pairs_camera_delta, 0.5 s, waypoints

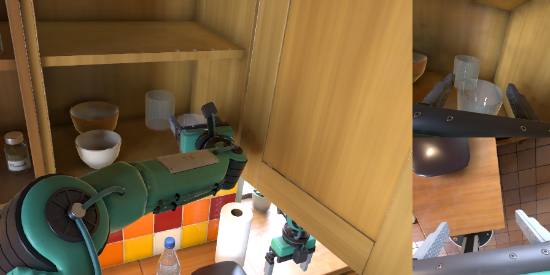R 219 368 1000, -8 88 47, 92 -12 38, 110. L -33 -45 865, -33 -48 82, 94 -9 32, 85. Camera 1041, 8 -88 -47

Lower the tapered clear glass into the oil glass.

R: position x=+0 y=+0 z=+1 | L: position x=+0 y=+0 z=+0 grip=-8
